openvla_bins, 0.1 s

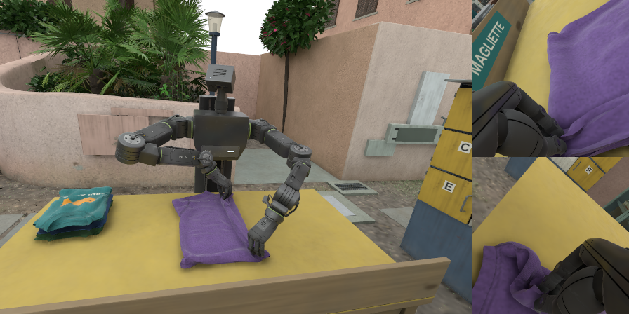R -55 180 1061, -6 94 32, 100 7 -3, 1, tips 13 31 105, 18 44 106, 4 44 105, -11 40 103, -23 39 91. L 62 303 746, -9 94 32, 79 -12 60, 0, tips 12 -32 105, 17 -44 106, 4 -42 105, -11 -38 102, -24 -40 92. Base. Camera 1329, 7 -94 -32

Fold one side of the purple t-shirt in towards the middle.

130 127 128 128 128 128 0 128 128 128 128 128 128 128 128 128 128 128 128 128 128 128 129 127 128 128 128 128 0 128 128 128 128 128 128 128 128 128 128 128 128 128 128 128 128 128 128
